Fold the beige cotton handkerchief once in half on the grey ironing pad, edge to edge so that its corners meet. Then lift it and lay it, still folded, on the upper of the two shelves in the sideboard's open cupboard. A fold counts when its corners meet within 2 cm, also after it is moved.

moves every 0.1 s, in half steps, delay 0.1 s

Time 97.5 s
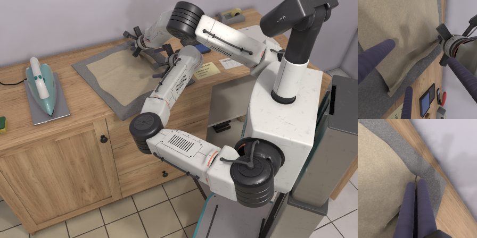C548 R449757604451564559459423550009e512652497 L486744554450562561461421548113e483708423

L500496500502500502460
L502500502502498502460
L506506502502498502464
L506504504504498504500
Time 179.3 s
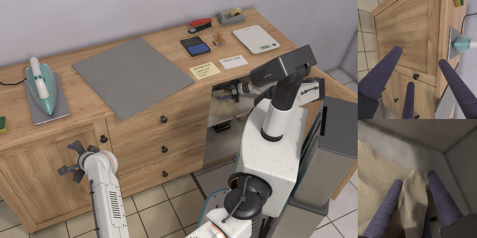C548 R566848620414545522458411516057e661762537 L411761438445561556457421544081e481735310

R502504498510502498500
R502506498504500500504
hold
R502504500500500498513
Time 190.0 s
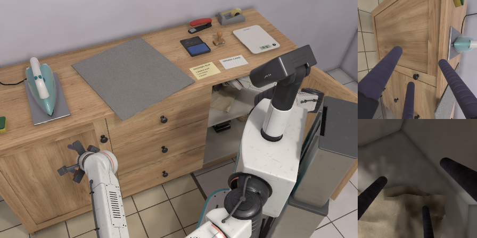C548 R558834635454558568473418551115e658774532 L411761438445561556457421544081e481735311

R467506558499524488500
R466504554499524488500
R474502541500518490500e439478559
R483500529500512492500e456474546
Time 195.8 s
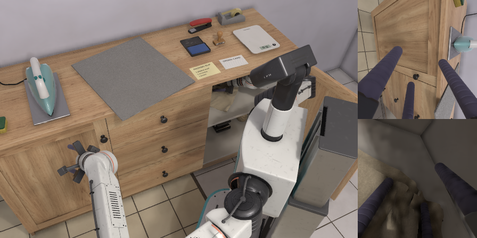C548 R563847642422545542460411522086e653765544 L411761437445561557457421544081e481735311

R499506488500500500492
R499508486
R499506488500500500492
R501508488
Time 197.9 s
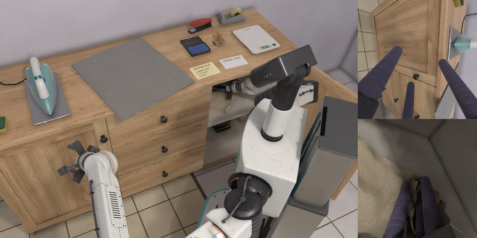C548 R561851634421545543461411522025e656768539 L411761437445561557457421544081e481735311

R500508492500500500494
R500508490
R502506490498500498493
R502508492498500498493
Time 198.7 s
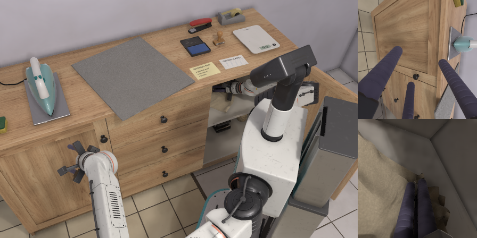C548 R561852633421545542461410521009e657768538 L411761437445561557457421544081e481735311

hold
R500498500500500500500
hold
hold
hold
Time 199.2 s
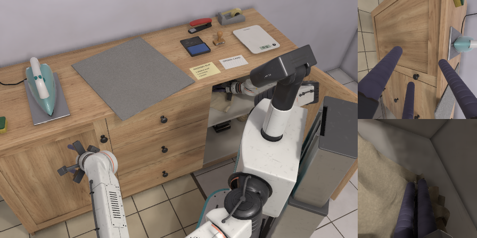C548 R561852633421545542461411522009e657768538 L411761437445561556457421544081e481735310

hold
R500498500
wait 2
R502498498
R502500496500500500510
R502506496502500498500
R502508494502500498506
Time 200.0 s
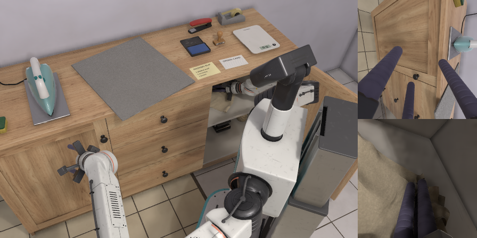C548 R561852633421545542460411522009e657768538 L411761438445561556457421544081e481735310

hold
R504510498500500498507
R504508504
R506504510498500498521
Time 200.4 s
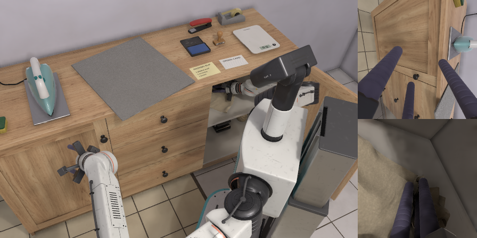C548 R561851632421545543460411520015e657769538 L411761437445561557457421544081e481735310

R506504510
R506508508498500498511
R506506510
R506508508500500498511
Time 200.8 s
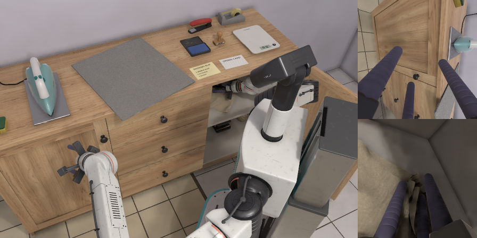C548 R561850635421544542461410521045e656767539 L410761437445561557457421544081e481735311

R509506512
R508508510498502496512
R507506512
R506508508500500498511
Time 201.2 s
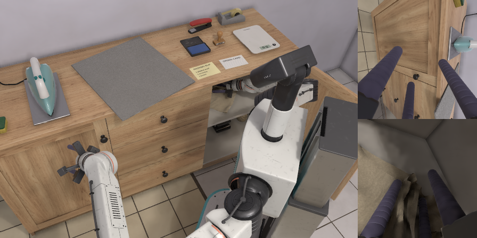C548 R562848637421544543461410521067e655766541 L410761437445561557457421544081e481735311

R508506510
R508508510500500498511
R509506512
R506508508498500498511
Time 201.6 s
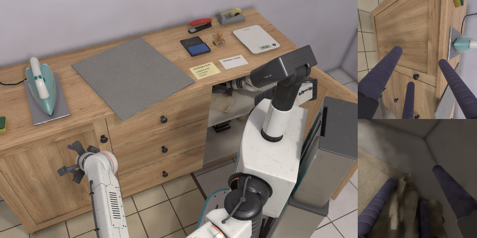C548 R562847639421544543461410521088e655766542 L411761437445561557457421544081e481735311

R506506510
R508508510500502496511
R509506512
R508508508498500498506
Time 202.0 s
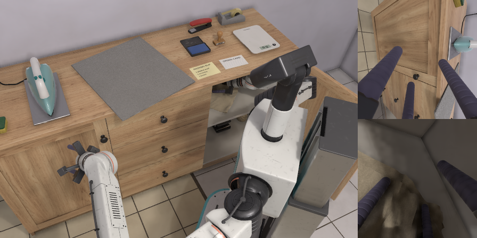C548 R563846641421545543461410521109e654765543 L411761437445561557457421544081e481735311

R508506510
R506508508
hold
hold
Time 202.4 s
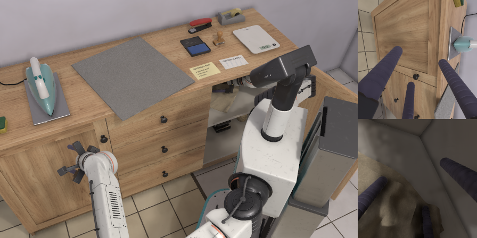C548 R563846643421545542460411521114e653764544 L410761437445561557457421544081e481735311

hold
R506490500502500504500
R508472496504500510500
R508458492507502512500
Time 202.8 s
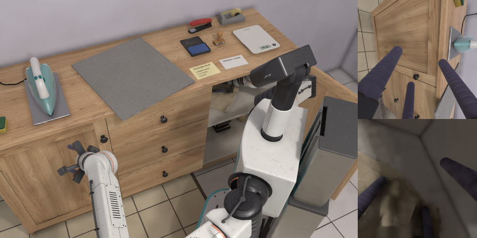C548 R564845643421543543462410521115e654764544 L410761438445561556457421544081e481735310

R515456487507502512500
R533470482502504506500
R547484478500504500500
R551490476500506496500
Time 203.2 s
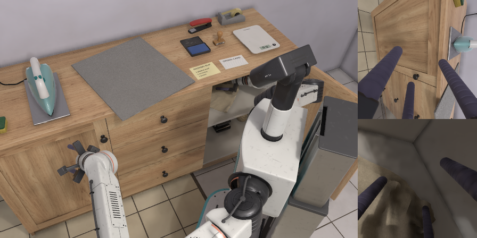C548 R569838640420538546467407519115e660764537 L411761437445561556457421544081e481734310

R553494476498506496500
R545494480498504498500
R535494484500504498500
R520496491
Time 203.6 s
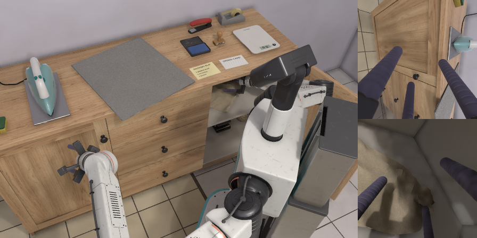C548 R580837635422540548466409522115e667760530 L411761437445561557457421544081e481734310

hold
R500498498
hold
R502500496
R497512488498500498500
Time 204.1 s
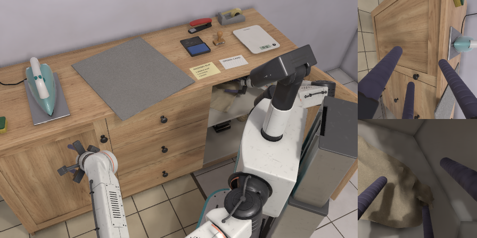C548 R581836635423541549466409522115e669759529 L411761438445561556457421544081e481735311

R495524482
R495526488498500496500
R498524496498500494500
R500520498498500496500
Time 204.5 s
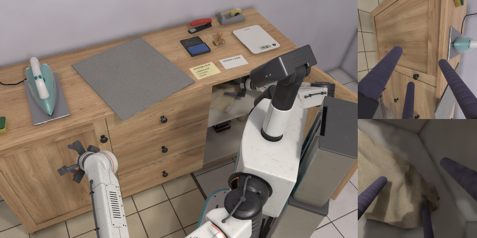C548 R581841632424543548464410523115e669761529 L411761438445561556457421544081e481735311

R500518500498500498500
R500514498
R500508498
R502506498
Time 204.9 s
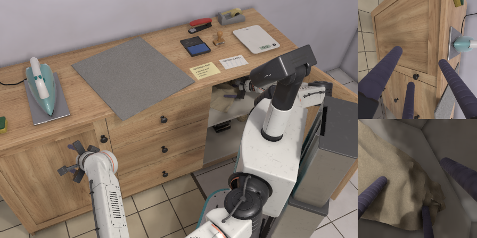C548 R580845632425545548462411524115e667762530 L411761438445561556457421544081e481734311

R502508498498500500496
R502508498
R502508498498500500489
R500508496
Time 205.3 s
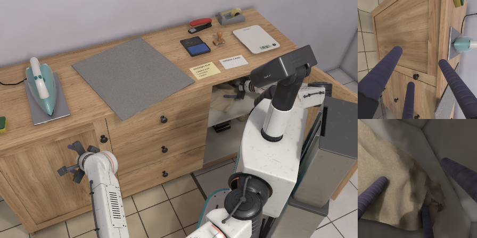C548 R580846632425545548462411524110e667762530 L411761437445561557457421544081e481734310

R500506492498500500493
R500508490
R500506490498500502492
R499508488
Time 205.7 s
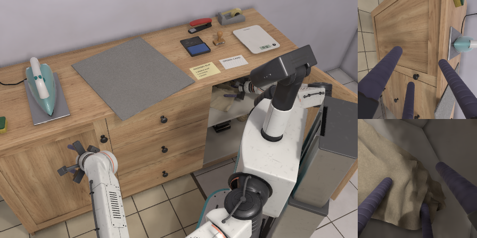C548 R580847631425545548461411523096e667763529 L411761437445561557457421544081e481735311

R497506488498500500493
R497508488
R500506490496500500493
R500508490
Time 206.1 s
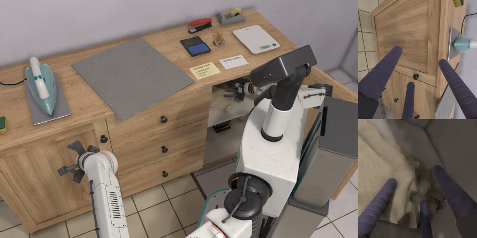C548 R579848630425545548461411523080e667764528 L411761437445561557457421544081e481735311

R498506490498500500492
R499508488
R500506490498500502493
R499508488
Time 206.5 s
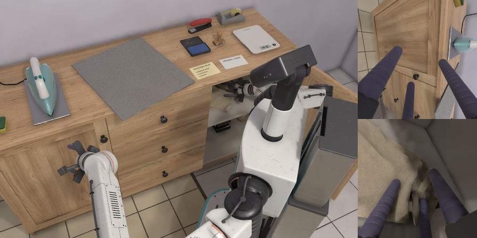C548 R579848628425545548461411524065e668764528 L411761437445561557457421544081e481735311

R500506490498500500492
R498508490
R498506490498500500493
R497508488
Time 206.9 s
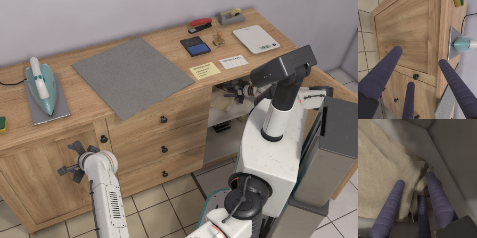C548 R579849627425545548461411524049e668765526 L411761437445561557457421544081e481735311

R498506490498500500493
R499508488
R500506490498500500492
R500508490
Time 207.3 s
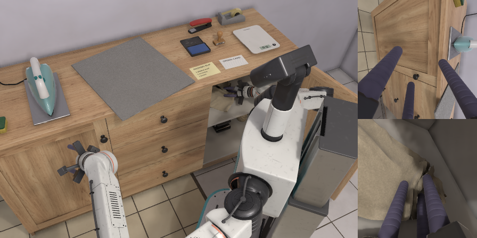C548 R578850625425545548461411524035e668765525 L411761437445561557457421544081e481735311

R498506490498500502493
R499508488
R499506488498498500493
R499508488
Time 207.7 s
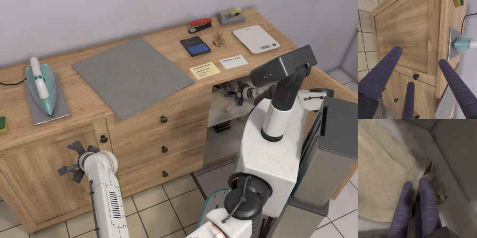C548 R577851623425545548462411524019e668767524 L411761437445561557457421544081e481735311

R498508490498500500494
R498508490498500500494
R500508492498500498495
R502508494498500498495
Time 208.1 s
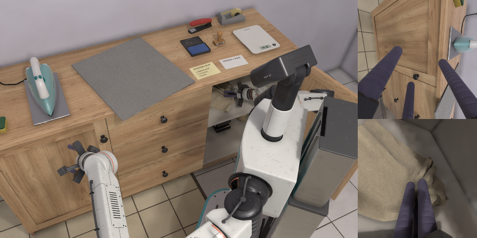C548 R577851622424545548462410524010e669767523 L411761437445561557457421544081e481735311

R502508496498500500495
hold
hold
R502502496
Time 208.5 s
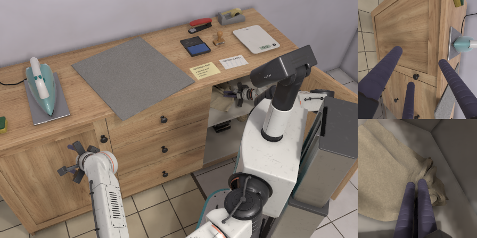C548 R577851622424544548462410524009e669767523 L411761437445561557457421544081e481735311

R502494494
R502484496500500500500
R500474496502500504500
R498468492502500506500
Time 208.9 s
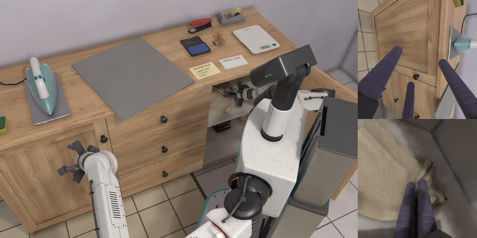C548 R577850621425545548462411524009e670766523 L410761438445561556457421544081e481735311

R496466490504500508500
R493464488506500508500
R493464486506500508500
R491468484504500508500
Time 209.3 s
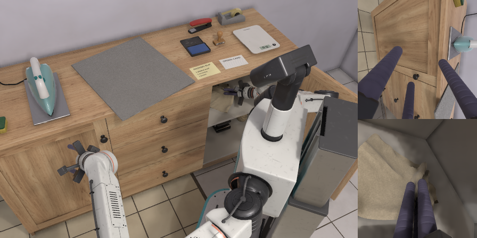C548 R576844619423541549466409522009e672766519 L411761438445561556457421544081e481735311

R491470484504500508500
R491474486
R493480486502500504500
R498488492
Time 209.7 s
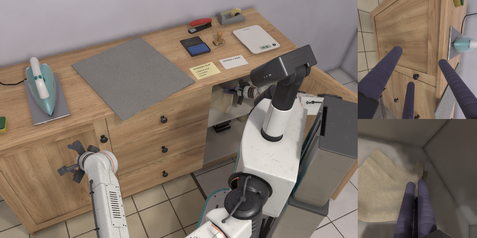C548 R574838616421535550470406519009e674766515 L411761438445561556457421544081e481734311

hold
hold
hold
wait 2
R493498488
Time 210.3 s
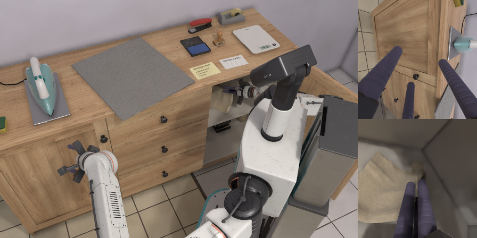C548 R573836615421534551472406518009e674766513 L411761438445561556457421544081e481735311

R487500477
R487510475
R489520478
R489526482498498498500
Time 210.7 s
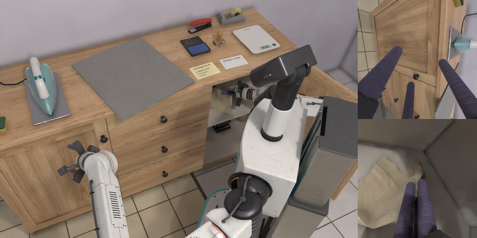C548 R571836612421534551471406518009e674768511 L411761437445561556457421544081e481735311

R491528484498498496500
R493530486498500496500
R496528490498502496500
R498526494496500496500
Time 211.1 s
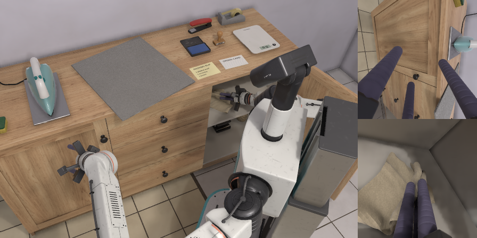C548 R569844608421536550470407519009e673771511 L411761437445561556457421544081e481735311

R500522496498500496500
R500514498498500496500
R502506500500500498510
R502502500500500500509
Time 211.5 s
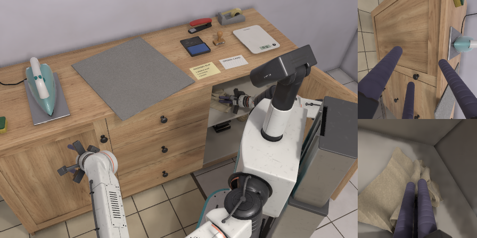C548 R568849607422539549467408521009e672772512 L411761437445561557457421544081e481735311

hold
hold
R500496500500500500519
R498492500
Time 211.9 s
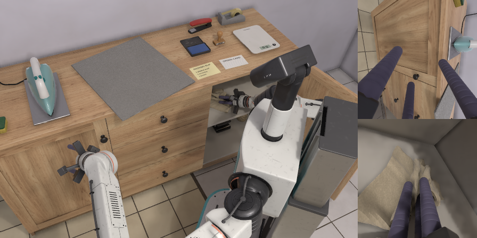C548 R569849607422539549467408521018e671772512 L411761437445561557457421544081e481735311

R498488500500500500537
R498484502
R498482502500500500530
R498474500
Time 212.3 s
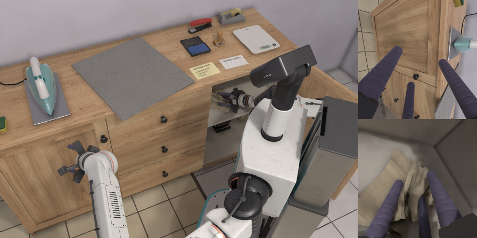C548 R568848608422539549467408521055e672771513 L411761437445561556457421544081e481735311

R496462500502500502518
R496452502504500504500
R498446500504500506518
R500440500504500508500
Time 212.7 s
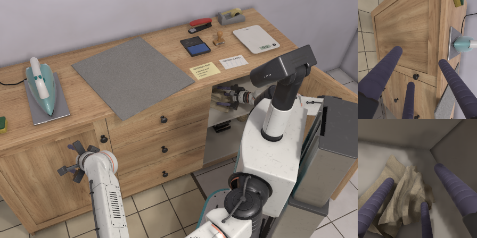C548 R567840608422538550468407520089e674767513 L411761438445561556457421544081e481735311

R500436500502500508509
R500436500502500506500
R498444500504500506500
R500468500
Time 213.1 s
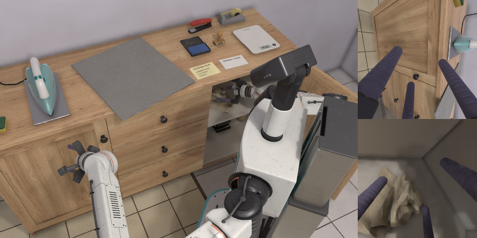C548 R567828608420534550472406519114e677762511 L411761437445561557457421544081e481735311

R500488500
hold
hold
hold
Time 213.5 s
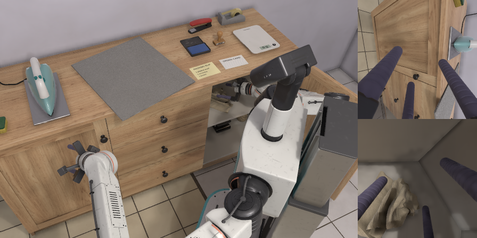C548 R567822609420531551474405517114e678761511 L411761437445561556457421544081e481735311

hold
R504498508488506509488
R507498520477512517477
R507500526469516521500
R507500528465518526483
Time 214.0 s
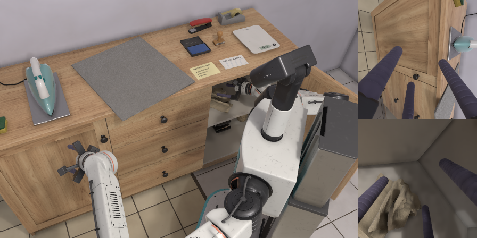C548 R567822611420531552481405527101e677761511 L411761437445561557457421544081e481735311

R509500530461520530500
R510500534457522532496
R512500536455524534500
R512502538454524536500
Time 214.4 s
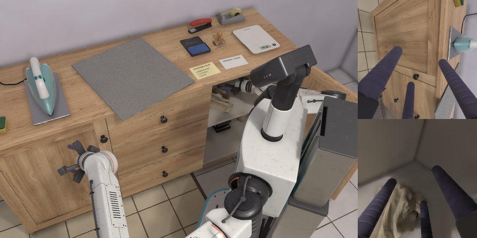C548 R569823618422529555508417555080e676761515 L411761438445561557457421544081e481735311

R512504540452524538500
R514506539452526538504
R514508539452526540500
R512508540452524542511
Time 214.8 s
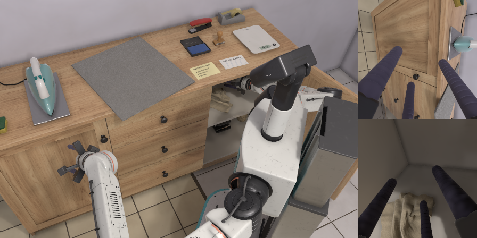C548 R572824627424527559541449576080e673761520 L411761438445561556457421544081e481735311

R512508540454522540500
R512510538456522540511
R512510536458522540500
R512508534460520538511
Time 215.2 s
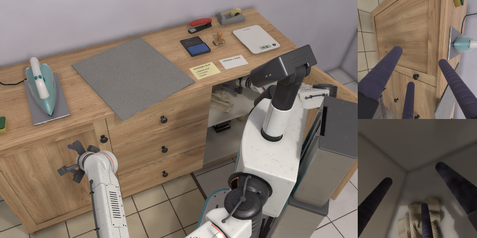C548 R575827636427525563564495577102e670761526 L411761438445561556457421544081e481734311

R511508532463518534500
R509510528467518532500
R507510524471514527500
R507506520477512523500
